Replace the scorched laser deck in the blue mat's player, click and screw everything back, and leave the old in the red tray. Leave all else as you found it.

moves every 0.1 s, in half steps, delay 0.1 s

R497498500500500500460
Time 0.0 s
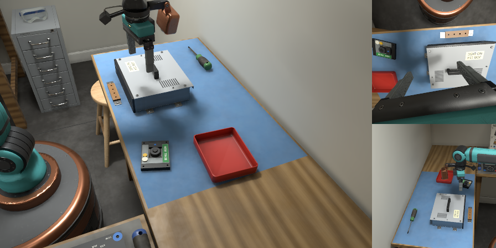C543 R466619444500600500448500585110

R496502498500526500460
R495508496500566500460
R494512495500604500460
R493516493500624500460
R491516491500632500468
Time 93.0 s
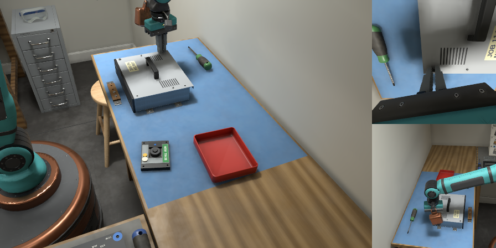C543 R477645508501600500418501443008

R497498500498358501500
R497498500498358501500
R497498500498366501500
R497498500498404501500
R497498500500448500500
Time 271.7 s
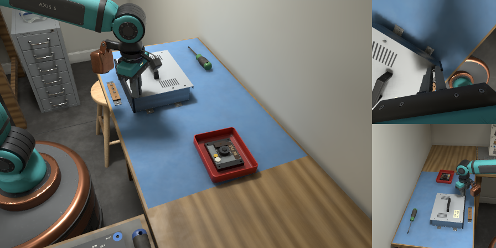C543 R462646438500600500463500407008

R497498500500642500500
R497498500500644500500
R497498500500644500500
R497498500500644500500
R497498500500642500500
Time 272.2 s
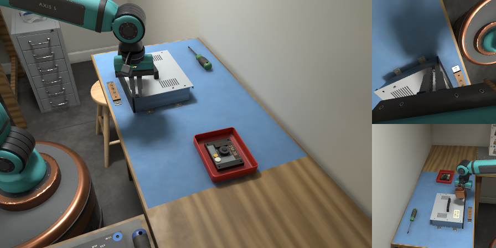C543 R462646438500600500400500495008

R497498500500642500500
R497498500500642500500
R497498500500644500500
R497498500500644500500
R497498500500644500500
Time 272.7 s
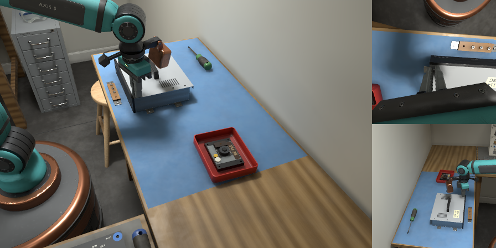C543 R462646438500600500437500578008

R497498500500642500500
R497498500500642500500
R497498500500642500500
R497498500498644501500
R497498500498644501500
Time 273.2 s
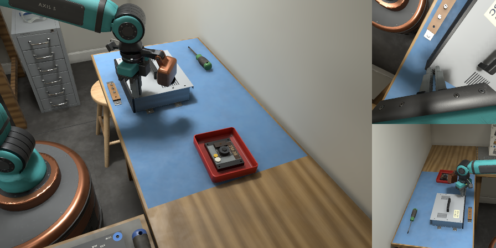C543 R462646438500600501545499589008

R497498500498644501500
R497498500500642500500
R497498500500642500500
R497498500500642500500
R497498500500644500500
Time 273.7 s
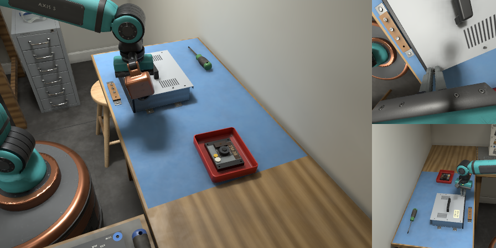C543 R462646438501600500600499505008

R497498500501644502500
R497498500501642502500
R497498500501642502500
R497498500501634502500
R497498500500596500500
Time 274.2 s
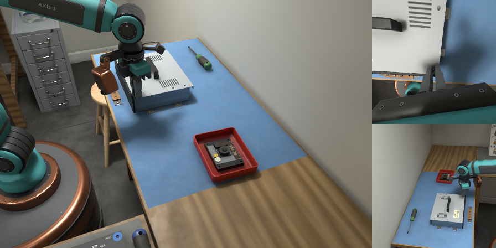C543 R462646438500600500555500416008

R497498500500552500500
hold
hold
hold
hold
R497498500500454500510
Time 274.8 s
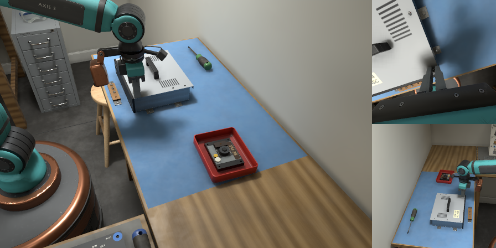C543 R462646438501600500525500403008

R497496500500406500507
R497496500498370501500
R500494500498360501500
R500496500500358500500
R498498501500356500500
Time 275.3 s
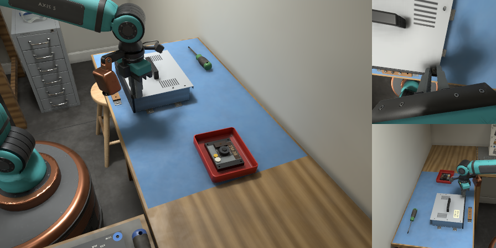C543 R461645438500600500570500428015

R497498500500356500500
R497498500500356500500
R497498500500358500500
R498498501500358500500
R498498501502358499500
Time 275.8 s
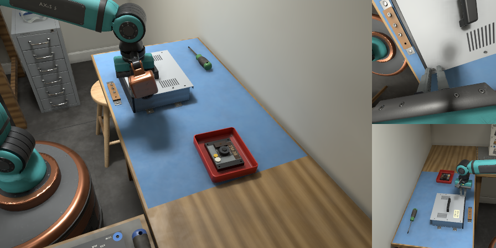C543 R462645438500600500597500525015

R497498500502356499500
R497498500502356499500
R497496500499358498500
R498496501500358500500
R497498500500358500500
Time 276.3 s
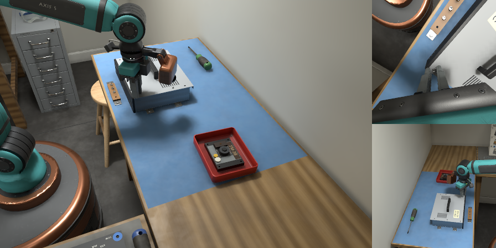C543 R462645438500600500517500599015

R499498498500356500500
R499498498502356499500
R497498500502358499500
R497498500500358500500
R497498500500358500500
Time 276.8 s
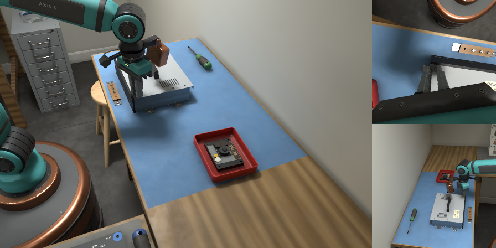C543 R462645438500600500423500564015

R498498501500356500500
R500498500500356500500
R500498500500356500500
R499498498500358500500
R497498500498358501500
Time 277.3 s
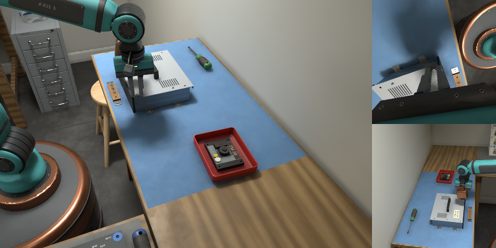C543 R462645438500600500406500465015

R497498500498358501500
R498500501498364501500
R498500501500404500500
R498500501500448500500
hold
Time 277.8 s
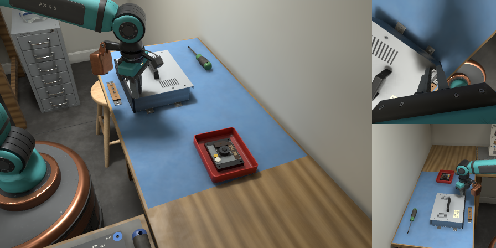C543 R462646438500600500476500403015

hold
hold
hold
R497498500500548500485
R497498500500594500500
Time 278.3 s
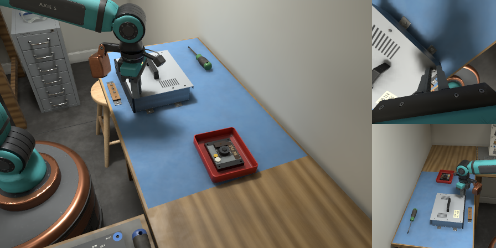C543 R462646438500600500483500401015

R497498500500630500500
R497498500500640500500
R497498500500642500500
R497498500500644500500
R498498501502644499500
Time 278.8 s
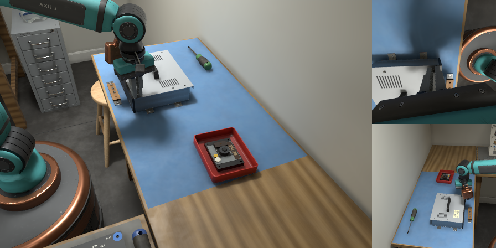C543 R462646438500600500416499445008

R498498501502644499500
R498498501499642498500
R498498501499642498500
R498498501499642498500
R498498501500642497500
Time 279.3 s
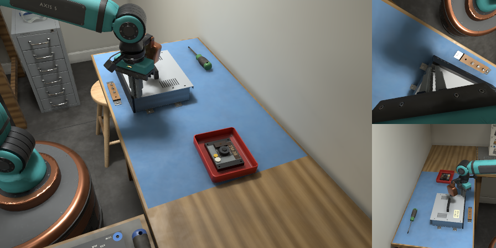C543 R462646438499600500416500554008

R498498501500644497500
R498498501502644499500
R500498500500644500500
R500498500500642500500
R500498500500642500500
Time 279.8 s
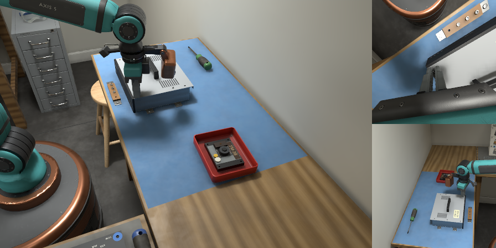C543 R462646438500600500505500600008

R500498500499642498500
R499498498499644498500
R499498498499644498500
R497498500500642500500
R497498500500642500500
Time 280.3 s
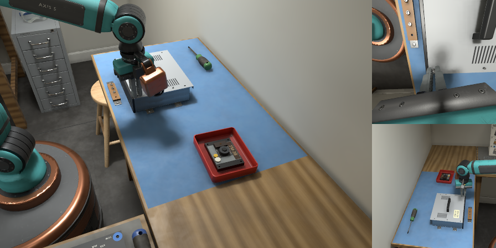C543 R462646438500600500589500545008

R497498500498642501500
R497498500498644501500
R497498500498644501500
R497498500500644500500
R497498500500642500500
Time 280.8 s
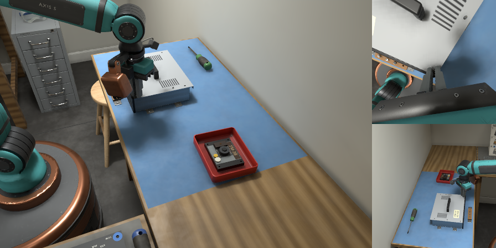C543 R462646438500600500584500445008

R497498500501634502500
R497498500501596502500
R497498500501552502500
hold
R497498500500504500500
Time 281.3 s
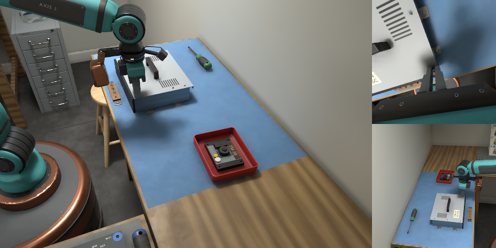C543 R462646438500600500526500403008

hold
hold
R497496500500454500510
R497496500500406500507
R498496501500370500500
R500496500500360500500
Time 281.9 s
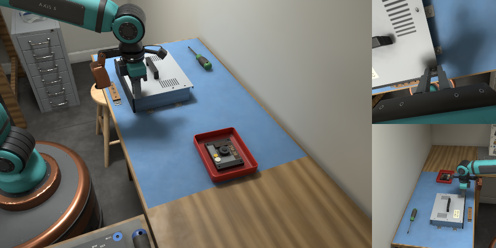C543 R462646438500600500536500407018

R498496501500358500500
R497496500500356500500
R497498500499356498500
R497498500499356498500
R497498500500358500500
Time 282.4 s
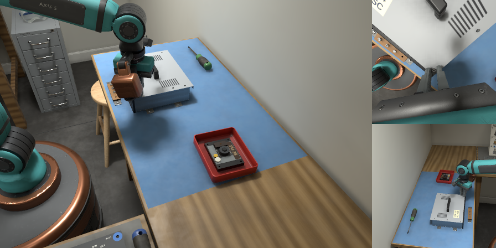C543 R462645438500600500600500493015

R497498500500358500500
R499498498502358499500
R498498501502356499500
R498496501502356499500
R498496501500356500500
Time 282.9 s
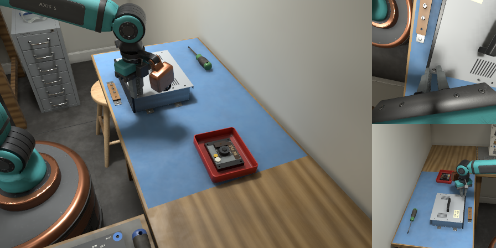C543 R462646438500600500556500583015

R497498500500358500500
R497498500500358500500
R497498500500358500500
R499498498502356499500
R499498498500356500500
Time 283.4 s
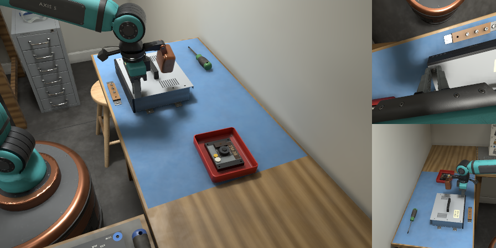C543 R462645438500600500456500590015

R499498498500356500500
R498498501500358500500
R498498501500358500500
R497498500500358500500
R497498500500358500500
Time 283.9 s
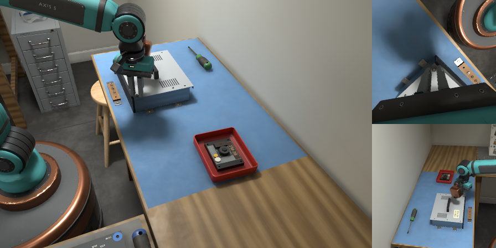C543 R462645438500600500402500517015

R497498500501358502500
R498498501500356500500
R500498500500356500500
R497500500500364500500
R497500500498404501500
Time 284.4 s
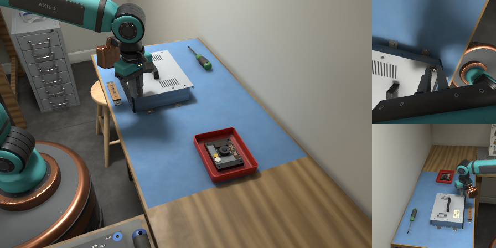C543 R462646438500600500444500417015

R497500500498448501500
hold
hold
hold
hold
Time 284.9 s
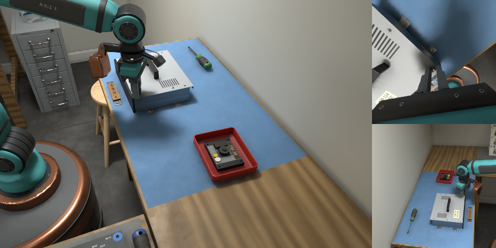C543 R462646438500600500484500401015

R498498501500548500485
R498498501500594500500
R500498500500630500500
R499498498499640498500
R499498498499642498500
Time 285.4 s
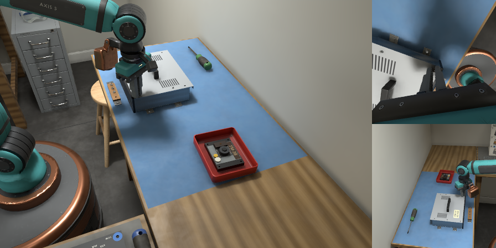C543 R462646438499600500446499416008

R499498498500644497500
R497498500502644499500
R497498500502644499500
R497498500500642500500
R497498500500642500500
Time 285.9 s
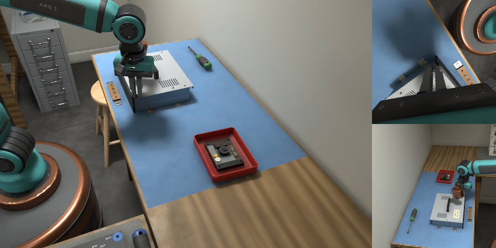C543 R462646438500600500401500516008

R497498500499642498500
R497498500499644498500
R497498500500644500500
R497498500500644500500
R497498500500642500500
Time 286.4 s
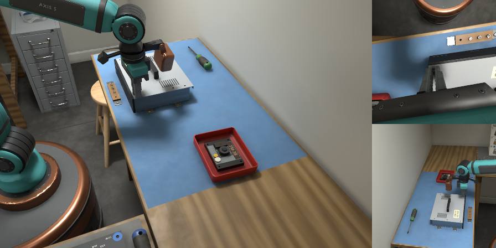C543 R462646438500600500464500593008

R497498500498642501500
R497498500498642501500
R497498500500644500500
R497498500500644500500
R497498500500644500500
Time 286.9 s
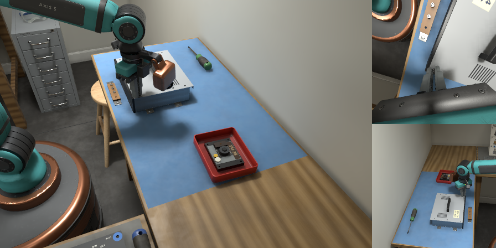C543 R462646438500600500563500578007

R497498500498642501500
R497498500498642501500
R497498500498642501500
R498498501500644500500
R498498501500644500500
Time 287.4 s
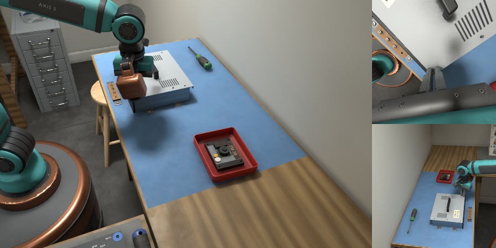C543 R462646438500600500600500495007

R498498501500642500500
R498498501501642502500
R498498501500636500500
R497498500502598499500
hold
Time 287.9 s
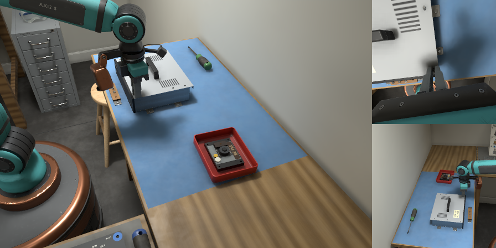C543 R462646438500600499538499407007

hold
hold
hold
R498498501500454500510
R498496501500408500508
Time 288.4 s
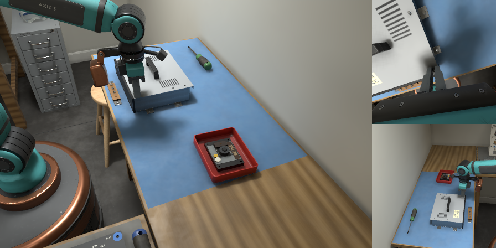C543 R462646438500600500526500403007

R498496501500370500500
R499496498500360500500
R499496498500356500500
R497498500500356500500
R497498500499356498500
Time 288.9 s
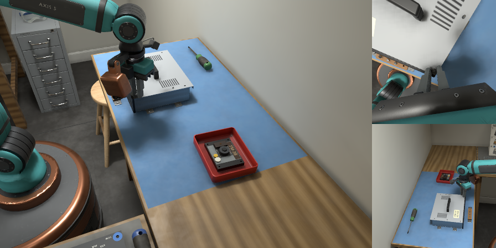C543 R462646438500600500593500462015

R497498500499358498500
R497496500499358498500
R498496501500358500500
R498498501500356500500
R498498501500356500500
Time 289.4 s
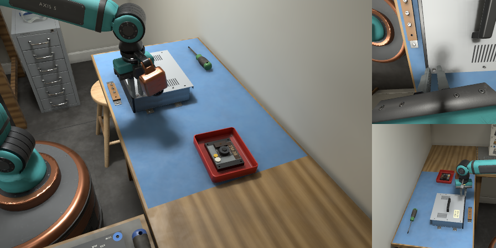C543 R462645438500600500585500553015

R497498500500356500500
R497498500502358499500
R497498500502358499500
R497498500502358499500
R497498500500358500500
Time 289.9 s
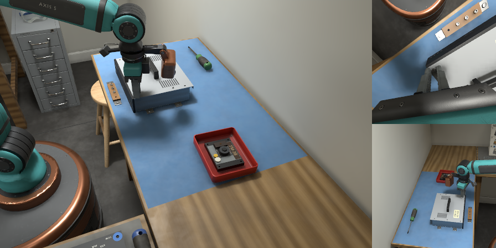C543 R462646438500600500497500600015

R499498498500356500500
R499498498500356500500
R500498500500356500500
R498496501500358500500
R498496501500358500500
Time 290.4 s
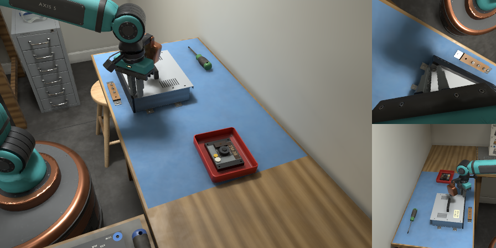C543 R462646438500600500412500547015

R497498500500358500500
R497498500500358500500
R497498500500356500500
R498498501500356500500
R500500500500356500500
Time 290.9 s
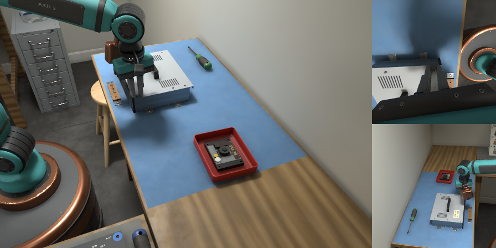C543 R462645438500600500415500447015

R499500498498366501500
R499500498498404501500
hold
R498498501500482500500
hold
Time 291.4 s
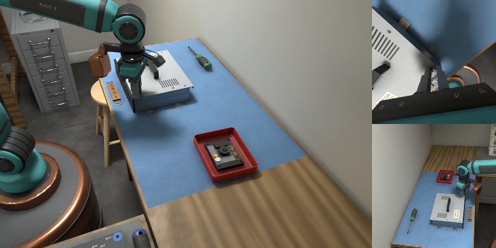C543 R462646438500600500483500401015

hold
R497498500
R497498500500526500485
R497498500500568500500
R497498500500608500500
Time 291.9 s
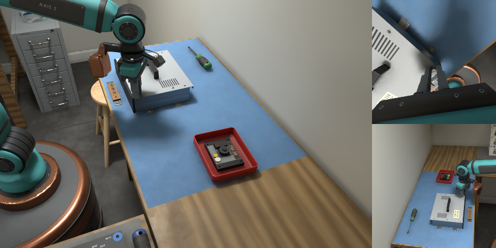C543 R462646438500600500481500402015

R497498500500628500500
R497498500500636500500
R498498501500636500500
R498498501500638500500
R498498501500638500500
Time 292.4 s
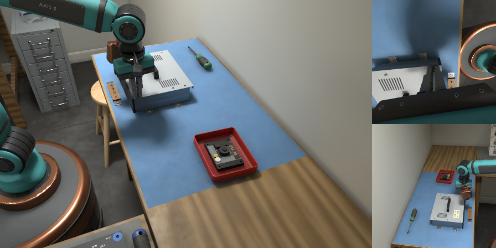C543 R462646438500600500408500460007

R498498501500638500500
R498498501500636500500
R498498501500636500500
R500498500499636498500
R499498498499638498500
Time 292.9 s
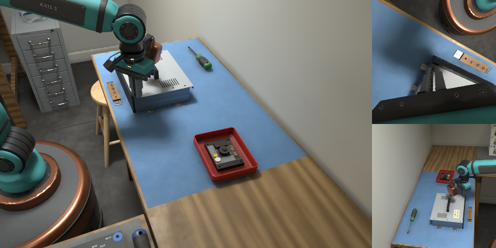C543 R462646438499600500412499547007

R499498498499638498500
R497498500499638498500
R497498500499638498500
R497498500499638498500
R498498501500638500500
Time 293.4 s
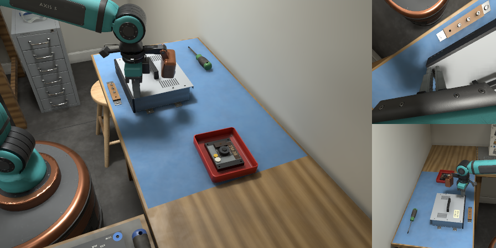C543 R462646438500600500503500600008

R498498501500638500500
R499498498500636500500
R497498500500606500500
R497498500500562500500
hold
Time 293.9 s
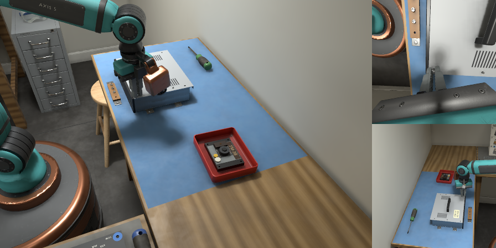C543 R462646438500600501578500562007

hold
hold
R497498500500500500510
R497498500500500500509
hold
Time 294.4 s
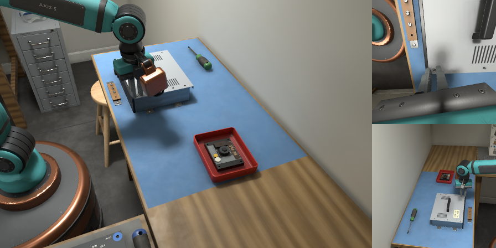C543 R462646438500600500584500554016

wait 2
R497488502499496498500
R492474506499492498500
R470470524500488500500
R444478545500486500500
R415490571500486500500
